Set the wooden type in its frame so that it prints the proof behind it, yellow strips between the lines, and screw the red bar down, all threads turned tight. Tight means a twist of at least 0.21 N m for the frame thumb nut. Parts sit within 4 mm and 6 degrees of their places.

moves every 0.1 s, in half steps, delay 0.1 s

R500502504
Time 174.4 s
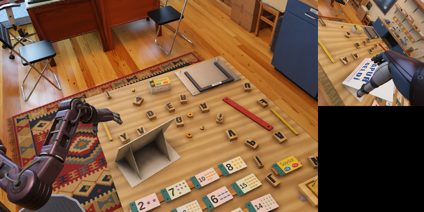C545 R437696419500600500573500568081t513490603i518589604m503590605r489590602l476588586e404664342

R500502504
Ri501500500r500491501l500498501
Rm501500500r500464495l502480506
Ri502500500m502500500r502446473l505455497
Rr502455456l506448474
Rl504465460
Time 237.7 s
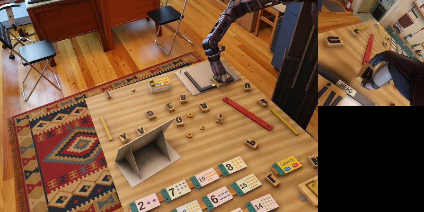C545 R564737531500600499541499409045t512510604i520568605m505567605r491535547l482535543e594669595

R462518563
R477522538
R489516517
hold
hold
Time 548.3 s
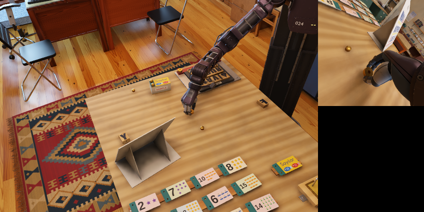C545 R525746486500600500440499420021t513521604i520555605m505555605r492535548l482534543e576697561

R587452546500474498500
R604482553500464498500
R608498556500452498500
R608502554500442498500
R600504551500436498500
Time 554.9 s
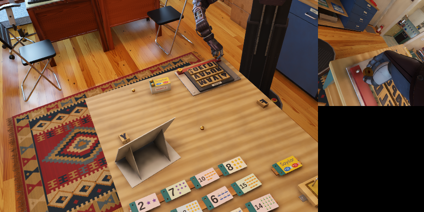C545 R571743595500600500580500439021t514521604i520555606m505555605r491536547l482535543e555694672

hold
hold
hold
R504502502
R506504506
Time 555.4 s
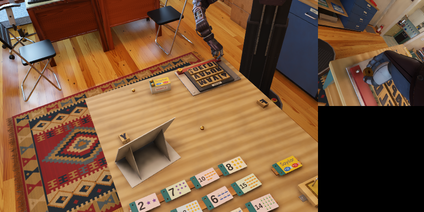C545 R571743595500600500580500439021t513521604i520555606m506555605r491536547l482535543e555694672

R509504507
R509504509
R509504509
R509504507
R509506507
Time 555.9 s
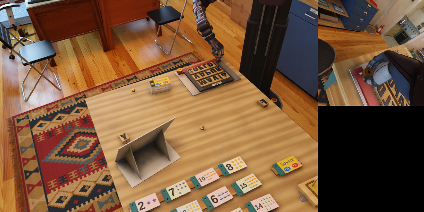C545 R573744597500600500579500439021t513521604i520555606m506555605r491536547l482535543e555694674

R509506507
R506506506
R504506504
R502508502
R502508500
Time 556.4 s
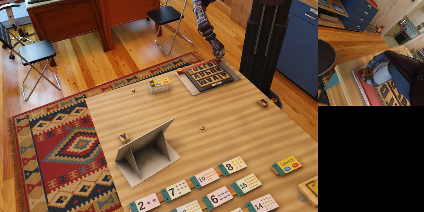C545 R574745599500600500580500439021t513521604i520555606m506555605r491536547l482535543e555694676

R502508498
R502508498
R502508500
R502508500
hold
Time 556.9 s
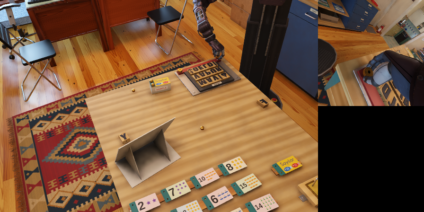C545 R574747599500600500579500439021t513521604i520555606m506555605r491536547l482535543e556694676

R502506498
hold
hold
R502502502t500509498i499496499m500496498
R500502502t500504500i500498500m500498500
R496502496t500499500i500501500m500501500
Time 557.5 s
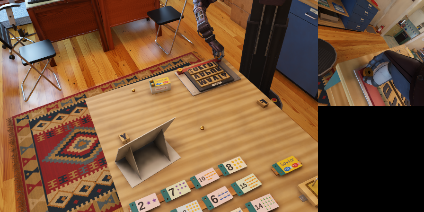C545 R574748599500600500579500439021t513521604i520554605m506554605r491536547l482535543e556695676

R489502487t500497500i500503500m500503500
R478504471t500495500i500504500m500505500
R477504464m500504500
R517502487t500499500i500504500m500504500r500500501l500500501
R556500520r500498503l500499503
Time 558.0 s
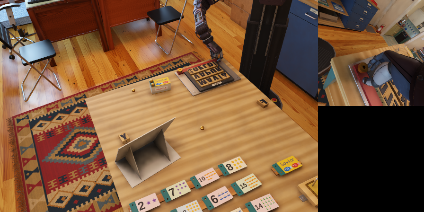C545 R570748594500600500580500439030t513517604i520559606m506559605r491536547l482535543e556697671

R552500554r500499503
R523502571r500498505l501498504
R479502538t506508500
R443502488t501502500r500499504l501499503
R450502443r500500502
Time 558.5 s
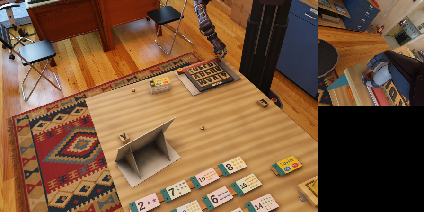C545 R576748605500600500580500439032t513517604i520562606m506561605r492534552l482533547e555692681

R477504425r500500502
R519504459i498495499m499494499l500500501
R559502510m499499500
R552500554
R525500572m500501500
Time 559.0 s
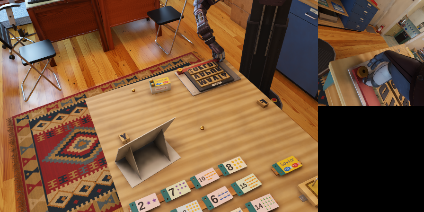C545 R575748595500600500579500439033t509515604i520562605m505561605r492534555l482533549e557696673

R481500537t507507500
R445502488t502502500
R450504443
R475504426m498493499
R519504459
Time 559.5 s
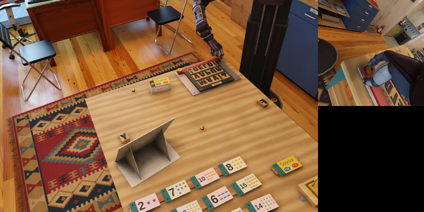C545 R571748600500600500580500440036t513517604i521566606m506566606r492534555l482533550e555694676

R559502510
R552500554
R525500572t503502500
R481500537t506507500m501500500
R445502486t501502500
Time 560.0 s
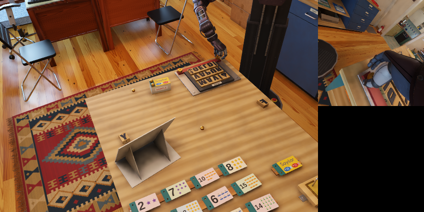C545 R578748604500600500580500439033t512515605i520562605m505561605r492534555l482533550e555692680

R450504443
R475504426m498494499
R519504459m499495499
R557502510
R554500554m499500500
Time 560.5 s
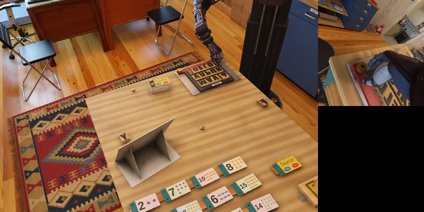C545 R572748594500600500580500439032t513517605i520562605m505562605r492534555l482533550e556696671

R527500572m500501500
R483500539t507506500
R443502488t502502500
R448504444
R475504426m498493499
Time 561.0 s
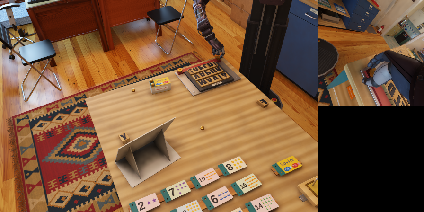C545 R573748603500600500580500440035t513517605i520562605m507568606r492534555l482533550e555692679

R519504457m499494499
R559502510m500498500
R554500554
R527500572
R481500537t506507500
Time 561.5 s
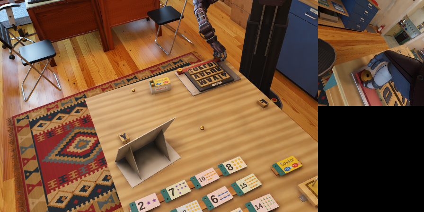C545 R576748597499600500580500439037t507512605i520562605m505561605r492534555l482533550e556695676

R443502488t501502500
R450504443
R475504424m498494499
R519504459m499495499
R559502510
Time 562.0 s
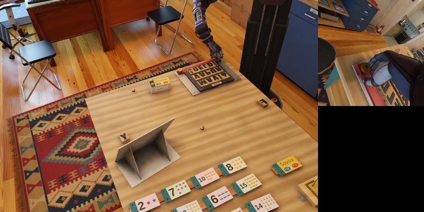C545 R570748595500600500580500440033t513517605i520563605m506562605r492534555l482533550e556695672

R552500554
R525500572
R481500539t507507499
R445502488t502502499m500501500
R450504441
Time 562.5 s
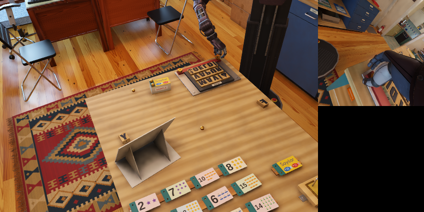C545 R576748605499600500580500439032t512517605i520562605m505561605r492534555l482533550e555691681

R468504422t499499500m498494499
R484502443m499494499
R499502480m500498500
hold
hold
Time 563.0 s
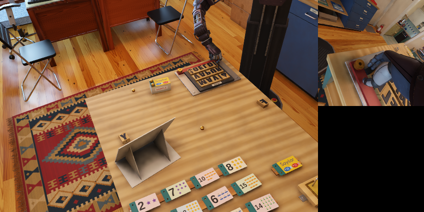C545 R568749592500600500580500439032t512517604i520562605m505561605r492534555l482533550e556696669

hold
hold
R535502512
R564502530
R554500556
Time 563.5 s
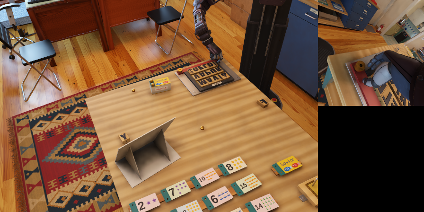C545 R571749594500600500580500439032t512517604i520562605m505561605r492534555l482533550e556696671

R525502572
R481502537t507507500
R443502488t502503500
R450502443t501501500
R475504424
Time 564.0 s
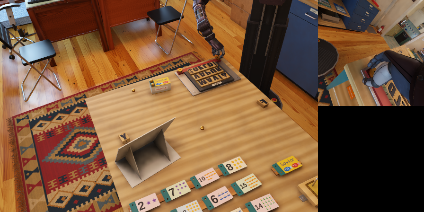C545 R573748603500600500580500440035t513517604i520562605m507568606r492534555l482533550e555691679

R519504457m499494499
R559502510m500499499
R552500556
R525500572m500501500
R481500537t506507500
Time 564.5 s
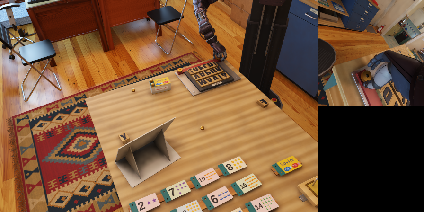C545 R577749599499600500580501439037t508511604i520562605m505561605r492534555l482533550e556694676

R445502486t501502500
R450504443
R475504426
R519504459m499494499
R559502510m500498500
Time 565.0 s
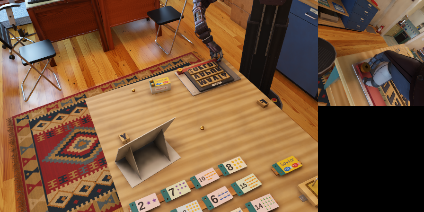C545 R570749595500600500580500440033t513517604i520563605m505563605r492534555l482533550e556695672

R554500554
R525500572m500501500
R481500539t507507500
R445502486t502502500
R450504443
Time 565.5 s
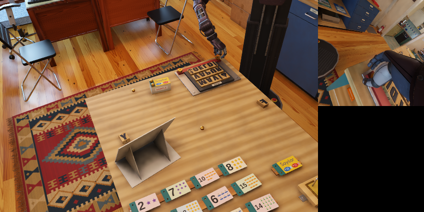C545 R576748605499600500580500439032t512517604i520562605m505561605r492534555l482533550e554691680

R475504426m499493499
R519504459
R559502510
R554500554
R525500572
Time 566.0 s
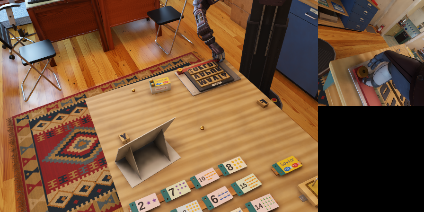C545 R575749595499600500580500439034t510515604i520562605m506561605r492534555l482533550e556695673

R481502539t506507500m500501500
R445502486t501502500
R450504443
R475504426m498494499
R519504459m499495499
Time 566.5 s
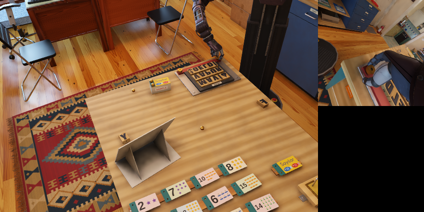C545 R571749600500600500580500440036t513517605i521566606m506566606r492534555l482533550e555693675

R559502508
R554500554
R525500572
R481500537t507507500
R443500488t502502500
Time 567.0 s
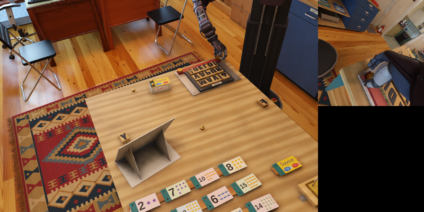C545 R578749603500600500580500439034t511515605i520562605m505561605r492534555l482533550e555692679

R450502443
R475504426
R519504459
R559502510m500499500
R554500554
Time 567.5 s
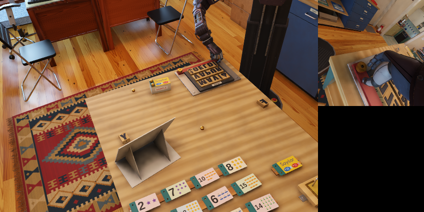C545 R572749594500600500580500439032t513517605i520562605m505562605r492534555l482533550e556695671

R525500572
R481500539t507507500
R443502488t502502500
R450504443t500501500
R475502424
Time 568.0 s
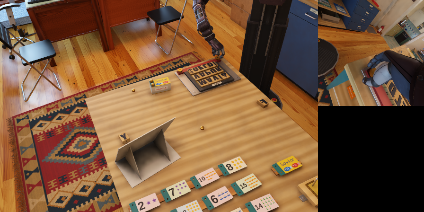C545 R573749604500600500580500440035t513517605i520562605m507568606r492534555l482533550e554691679

R517502455m499493499
R559502508m500499500
R554500554
R525500572
R483500539t506507500
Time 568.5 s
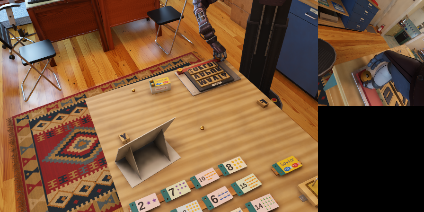C545 R577749599499600500580501439037t508511605i520562605m505561605r492534555l482533550e555694676

R443502488t502502500
R450504443
R473504426
R502502466m499493499
R530502522500498500500m499498500
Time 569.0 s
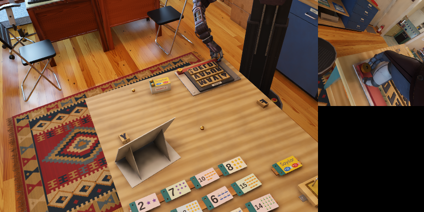C545 R570749596500600500580500440033t513517605i520563605m506563605r492534555l482533550e555694672

R528500534500486500500
R513500513500474500500m500501500
R504502500500480500500t499500500
R502502496500492500500
hold
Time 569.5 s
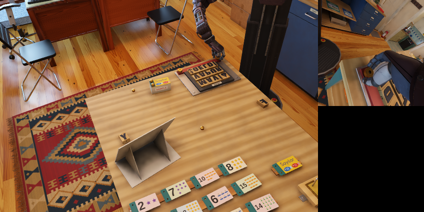C545 R574749599500600500587500450031t513517605i520562605m505562605r492534555l482533550e555694673

hold
hold
hold
R502502498500484500500
R502502498500472500500
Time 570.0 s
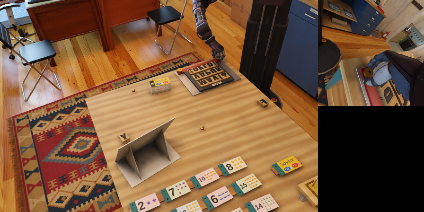C545 R574749599500600500587500451032t512517605i520562605m505562605r492534555l482533550e555694673

R500502498500478500500e495494482
hold
hold
hold
Rt500506500i500496500m500495500
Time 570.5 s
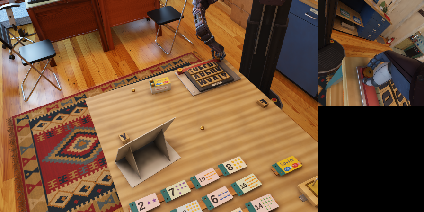C545 R574749599500600500593500464032t512517605i520562605m505562605r492534555l482533550e555694669

hold
Ri500496500m500495500
Rt500501500i500496500m500495500
Ri500496500m500499500
Rt500501499i500499500
Rt502517495i499494498m500493497r500500499
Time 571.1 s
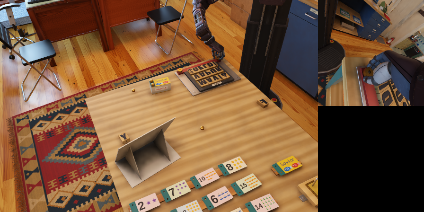C545 R574749599500600500593500464023t512521605i520557605m505557606r492534555l482533550e555694669

Rt504531487i498487495m499485493r500500498l500500498
Rt504532486i498486495m499484493l501500498
Rt503528489m499486494r500500498
R504500500r500500498l501501498
Rm500487495r500500498
Rr500500498l500500498
hold
Rr500500498l500500498
Rt504531486i498485495m500486494r500500498
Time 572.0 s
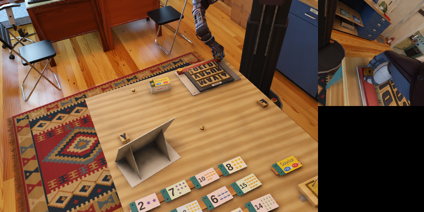C545 R574749599500600500593500464019t512524604i520556605m505555605r492534550l482533545e555694669

Rt505534483i498483494m500484492r500500498l500501498
R502500500500508500500t506537480i498481493m499482491r500501498
R504500502500522500500m499482491
R504500502500534500500l500501499
R504500502500536500500r500501499
R504500502500536500500
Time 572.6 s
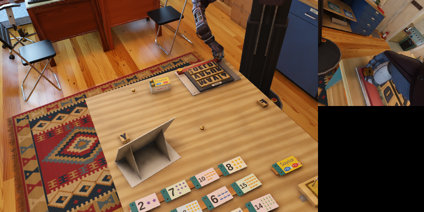C545 R574749599500600500585500448017t509525604i521555605m505555605r492535548l482534543e554693673

R506500502500536500500
R504500500500538500500
R504500500500538500500t514537480i496484493r499501499
R504502500500538502500
R504502500500538502500t518536480m499480490
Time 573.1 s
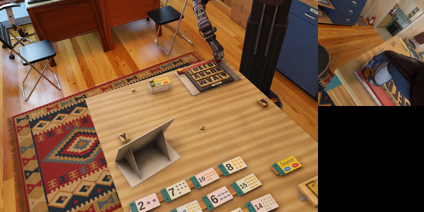C545 R574749600500600500563500422016t503526603i520553604m506556605r492536547l482535543e554691679

R502500500500532500500
R502500500500522500500t520537480
R504500502500514500500
R504500502500512500500t522537479m494480490
R504500502502514500500
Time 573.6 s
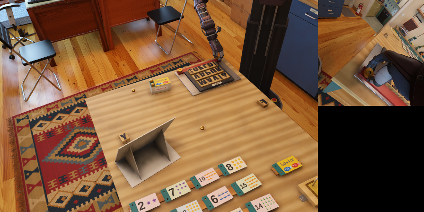C545 R574749599500600499545499410016t503526603i520553604m510555605r491536547l482535543e555690683

R504500502502514500500
R504500502500510502500
R504500502500506502500t523538478i497484493m494479489
hold
hold
